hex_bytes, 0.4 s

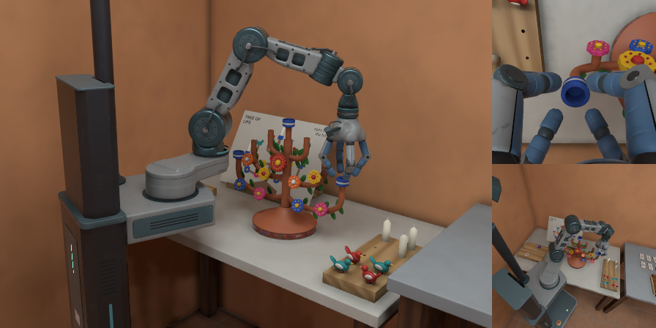R 291 477 1465, 0 100 0, -8 0 100, 46, tips 0 -32 157, 33 0 157, 0 33 158, -33 0 157. Base. Camera 712, 1 30 95, 100 -2 0

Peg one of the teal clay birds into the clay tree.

8924E67527EE80F762B5A800800800800800800800800800800800800800800800
